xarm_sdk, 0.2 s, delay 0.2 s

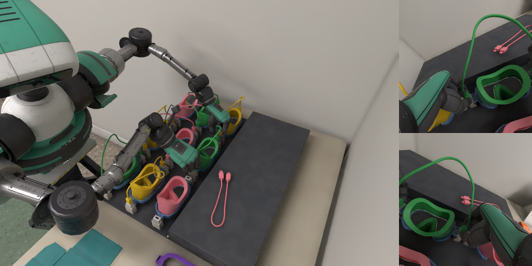R 461 191 13, 10 21 -97, 99 -14 7, 2, tips 14 35 124, 16 59 125, 6 45 63, -10 43 56, -22 42 51. L 476 371 5, 3 -24 -97, -100 -2 -3, 2, tips 15 -35 124, 16 -58 126, 6 -45 63, -10 -43 55, -22 -42 51. Base. Camera 756 -361 740, -32 66 -67, 90 44 0
right.set_servo_cartesian([461.5, 190.5, 13.1, 175.8, -12.7, 83.0])
right.set_gripper_position(17)
right.move_thumb(13.9, 35.0, 123.6)
right.move_index(15.7, 58.9, 125.3)
right.move_middle(6.0, 45.0, 63.1)
right.move_ring(-10.2, 42.7, 56.1)
right.move_little(-21.6, 41.8, 50.7)
left.set_servo_cartesian([475.7, 370.7, 5.1, -178.3, -14.1, -89.0])
left.set_gripper_position(17)
left.move_thumb(15.2, -34.6, 124.2)
left.move_index(16.1, -58.3, 125.5)
left.move_middle(6.4, -44.7, 62.7)
left.move_ring(-9.9, -43.3, 54.9)
left.move_little(-22.1, -41.9, 51.1)
base.move(0.0, 0.0, 0.0)

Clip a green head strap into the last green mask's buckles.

right.set_servo_cartesian([462.1, 191.7, -8.7, 176.1, -12.4, 82.9])
right.set_gripper_position(0)
right.move_thumb(19.1, 68.4, 107.1)
right.move_index(23.3, 23.9, 105.4)
right.move_middle(6.0, 45.0, 63.0)
right.move_ring(-10.3, 42.9, 56.0)
right.move_little(-21.2, 41.8, 50.5)
left.set_servo_cartesian([475.2, 373.6, -4.0, -179.1, -13.9, -88.8])
left.set_gripper_position(0)
left.move_thumb(19.7, -71.2, 105.6)
left.move_index(23.7, -22.4, 104.7)
left.move_middle(6.3, -44.9, 63.0)
left.move_ring(-10.0, -43.3, 55.7)
left.move_little(-21.2, -41.4, 51.0)
